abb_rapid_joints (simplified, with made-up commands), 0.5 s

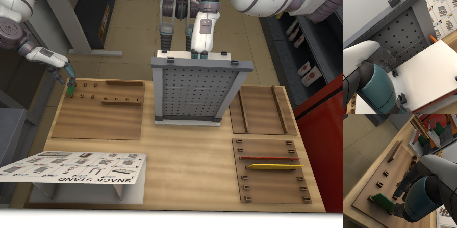R joints 43 78 -48 88 122 -63 -104, 568 -534 947, 26 3 -96, -1 100 3, 15, tips 22 40 153, 30 76 155, 6 76 155. L joints 85 36 -75 122 49 -96 77, 601 22 1133, -5 1 -100, -100 1 5, 109, tips 21 6 153, 29 -123 154, 6 -124 155. Torso joints 557. Base. Camera 1081 -80 1639, -46 3 -89, -1 100 4
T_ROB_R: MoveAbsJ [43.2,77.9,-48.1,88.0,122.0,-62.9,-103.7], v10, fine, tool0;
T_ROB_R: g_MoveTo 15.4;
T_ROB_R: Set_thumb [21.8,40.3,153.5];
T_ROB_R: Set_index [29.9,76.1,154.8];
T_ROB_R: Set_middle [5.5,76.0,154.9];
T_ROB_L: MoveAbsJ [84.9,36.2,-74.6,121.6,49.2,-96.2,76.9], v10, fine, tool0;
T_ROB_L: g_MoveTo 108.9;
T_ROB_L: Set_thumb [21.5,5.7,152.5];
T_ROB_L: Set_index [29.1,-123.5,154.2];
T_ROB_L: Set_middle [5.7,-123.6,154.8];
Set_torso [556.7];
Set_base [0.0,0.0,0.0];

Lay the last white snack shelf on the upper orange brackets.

T_ROB_R: g_MoveTo 15.3;
T_ROB_R: Set_thumb [21.7,40.4,153.5];
T_ROB_R: Set_index [29.9,76.0,154.9];
T_ROB_R: Set_middle [5.5,75.9,154.9];
T_ROB_L: MoveAbsJ [85.0,36.2,-74.6,121.6,49.3,-96.2,76.9], v10, fine, tool0;
T_ROB_L: g_MoveTo 119.0;
T_ROB_L: Set_thumb [21.4,14.3,152.0];
T_ROB_L: Set_index [29.3,-129.9,153.7];
T_ROB_L: Set_middle [5.7,-130.2,154.6];
Set_base [0.0,0.1,0.0];
